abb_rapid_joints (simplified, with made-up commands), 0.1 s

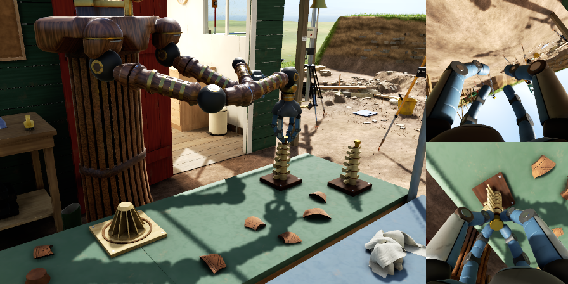R joints -4 74 -72 65 67 -99 167, 730 184 230, 1 0 -100, -22 -98 0, 23, tips 0 -21 179, 21 0 179, 0 21 178, -21 0 179. L joints 2 65 86 122 -27 -80 -133, 430 851 305, 38 66 -64, -92 34 -20, 48, tips 0 34 179, 34 0 179, 0 -34 179, -34 0 179. Torso joints 398. Base. Camera 1078 -1436 769, -38 87 -33, 92 40 0
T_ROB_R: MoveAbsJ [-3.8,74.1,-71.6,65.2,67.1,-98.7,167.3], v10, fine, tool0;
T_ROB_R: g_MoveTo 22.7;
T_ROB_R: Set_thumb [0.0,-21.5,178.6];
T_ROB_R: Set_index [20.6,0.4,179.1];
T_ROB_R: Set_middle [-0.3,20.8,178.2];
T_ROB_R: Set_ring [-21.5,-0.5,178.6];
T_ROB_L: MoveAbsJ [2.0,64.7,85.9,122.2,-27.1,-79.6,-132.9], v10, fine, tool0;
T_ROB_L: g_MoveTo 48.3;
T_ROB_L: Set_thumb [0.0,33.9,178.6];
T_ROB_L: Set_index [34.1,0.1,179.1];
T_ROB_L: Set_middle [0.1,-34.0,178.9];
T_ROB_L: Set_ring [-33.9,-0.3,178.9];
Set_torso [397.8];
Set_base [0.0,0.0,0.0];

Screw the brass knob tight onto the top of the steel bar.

T_ROB_R: MoveAbsJ [-3.8,74.1,-71.6,65.2,67.1,-98.8,167.2], v10, fine, tool0;
T_ROB_R: g_MoveTo 24.2;
T_ROB_R: Set_thumb [0.0,-22.8,178.9];
T_ROB_R: Set_index [21.9,0.3,179.2];
T_ROB_R: Set_middle [-0.2,22.1,178.3];
T_ROB_R: Set_ring [-22.7,-0.5,178.8];
T_ROB_L: g_MoveTo 48.8;
T_ROB_L: Set_thumb [0.0,34.0,178.6];
T_ROB_L: Set_index [34.3,0.1,178.9];
T_ROB_L: Set_middle [0.0,-34.5,179.1];
T_ROB_L: Set_ring [-33.3,-0.3,178.9];
Set_base [0.0,0.1,0.0];
